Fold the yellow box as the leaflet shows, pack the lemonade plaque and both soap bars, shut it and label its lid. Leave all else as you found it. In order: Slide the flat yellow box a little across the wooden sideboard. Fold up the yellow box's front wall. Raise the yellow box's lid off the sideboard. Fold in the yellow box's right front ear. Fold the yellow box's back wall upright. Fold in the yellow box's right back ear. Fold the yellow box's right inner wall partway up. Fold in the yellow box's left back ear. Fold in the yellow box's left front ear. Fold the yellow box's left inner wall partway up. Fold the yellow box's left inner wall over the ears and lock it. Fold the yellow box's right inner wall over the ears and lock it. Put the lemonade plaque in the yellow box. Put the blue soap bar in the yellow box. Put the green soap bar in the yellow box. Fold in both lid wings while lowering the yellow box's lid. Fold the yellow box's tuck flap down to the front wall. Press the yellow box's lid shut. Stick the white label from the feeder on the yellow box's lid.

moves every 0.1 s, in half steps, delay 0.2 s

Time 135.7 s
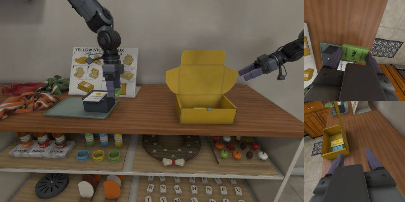C525 R611556442416553513515499599070e696454398 L468567416499600500490500400074e419442397

L627502474
L628502477500496500500e572568592
L628502481500496500500e590572594
L629504490500496500500e606574588
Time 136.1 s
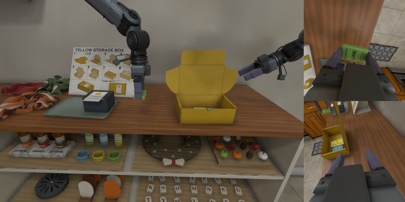C525 R611556443416553513515499599070e696454398 L496567410499600500493500400074e431456415

L630506502500496500500e621572580
L628508514500496500500e629564568
L625510526500496500500e629552555
L611510526498496499500e614536539
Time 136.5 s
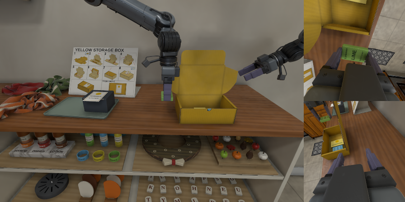C525 R611556443416553513515499599070e696454398 L524569410499600501495501400074e457471432

L591508523
L558506517500498500500
L525502508
hold
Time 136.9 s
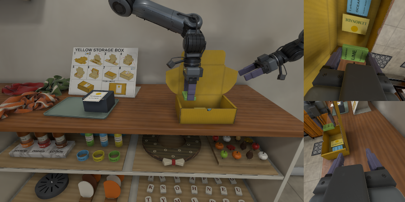C525 R611556443416553513515499599070e696454398 L544571415499600500498500400074e477477438

hold
hold
L499534502
L497572505
